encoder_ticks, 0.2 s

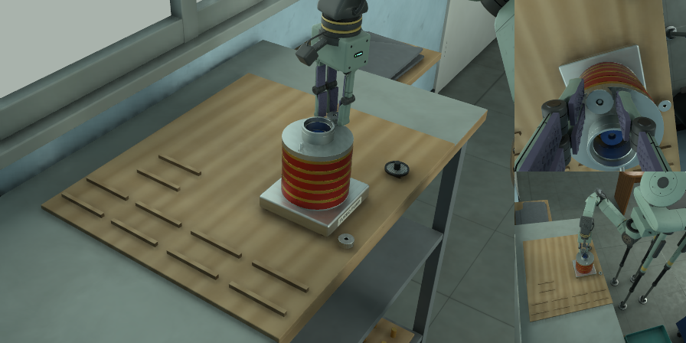R joints 61 109 -64 121 -60 101 -7, 581 32 179, 0 0 -100, -96 27 0, 30. Torso joints 619. Base. Camera 88 918 780, 48 -65 -59, -81 -59 -1
2743,3286,1322,3421,1365,3197,1966,30,619,0,0,2048

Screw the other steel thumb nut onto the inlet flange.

2743,3287,1323,3419,1367,3198,1966,30,619,0,0,2048
